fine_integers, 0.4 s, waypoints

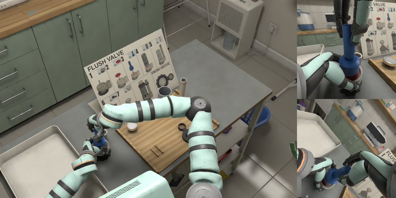R 573 -153 151, 1 0 -100, 99 11 1, 31, tips 12 18 104, 20 61 105, 5 62 105. L 574 -152 48, 7 -68 -73, -100 -10 0, 62, tips 13 -2 105, 18 -77 106, 4 -77 105. Base. Camera -89 132 1129, 51 -42 -75, -63 -78 0
57285,-15317,15064,20968,23355,111,3120,1246,1783,10383,2013,6128,10484,537,6197,10497,57383,-15215,4795,18831,-17067,7375,6244,1283,-182,10479,1791,-7701,10571,369,-7671,10531,0,0,0

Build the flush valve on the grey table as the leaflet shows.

57323,-15852,17326,20968,23354,113,4055,1288,1083,10381,2012,6799,10484,537,6814,10498,57449,-15243,4860,18828,-17066,7382,4796,1432,-2905,10276,1691,-5913,10552,357,-6790,10532,27,93,-2
